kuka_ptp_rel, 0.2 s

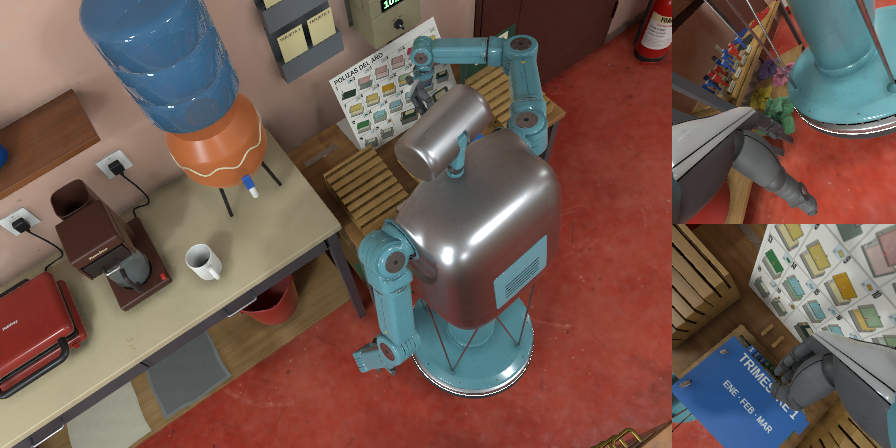R joints 89 50 -84 90 92 -89 40, 471 -262 873, -70 8 -71, 72 6 -69, 11, tips 16 36 121, 21 63 127, 4 61 127. L joints -17 14 8 53 83 -39 -127, 104 322 407, -8 12 -99, -57 81 14, 96, tips 15 12 123, 21 -106 124, 4 -106 125. Torso joints 240. Base. Camera -408 524 2327, 46 -18 -87, -62 -77 -17

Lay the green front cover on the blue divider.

R: PTP_REL {A1 3.83, A2 2.52, A3 1.69, A4 2.38, A5 0.23, A6 -4.96, A7 2.37}
R: GRIP(14.9)
R: SET_thumb({thumb_x 0.0, thumb_y -1.0, thumb_z 0.0})
